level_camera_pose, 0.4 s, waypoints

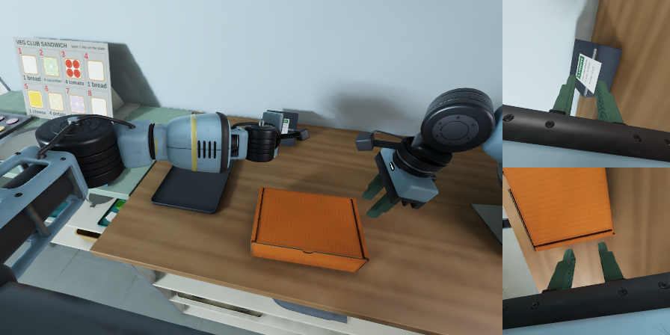R 251 365 256, -14 99 3, 15 -1 99, 35. L 82 374 533, 31 43 85, -11 90 -41, 30. Base. Camera 491, 0 71 70, 100 0 0
R563591314486599503515499599035 L521593383531543585489590459030 B500500500

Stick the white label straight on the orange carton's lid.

L522601392542542581489590458030
